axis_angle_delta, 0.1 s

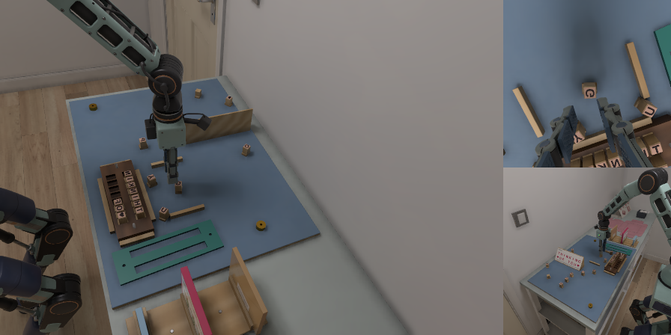R 502 -148 85, -2 0 -100, -11 -99 0, 31. Base. Camera 351 -778 781, 37 59 -72, 90 -42 11

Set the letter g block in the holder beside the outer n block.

position: 1.0 -0.6 -0.6; rotation: -0.04 -0.06 -1.00 9.5
base: 0.0 0.0 0.0
